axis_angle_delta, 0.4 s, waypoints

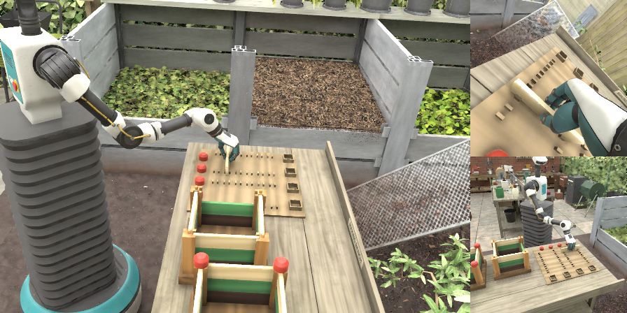R 594 -361 44, 0 0 -100, 87 -50 0, 8, tips 15 34 124, 21 58 125, 4 56 125, -13 53 122, -28 54 109. Base. Camera -420 -1589 1045, 55 64 -53, 78 -62 5

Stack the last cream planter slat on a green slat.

position: -1.9 -2.3 7.0; rotation: 0.01 -0.01 -1.00 5.5; gripper: 0.0; thumb: 0.1 1.1 -0.4; index: 0.0 -0.7 -0.2; middle: 0.0 -0.5 -0.2; ring: 0.0 -0.1 0.0; little: 0.0 -0.1 0.0
base: 0.0 0.0 0.0
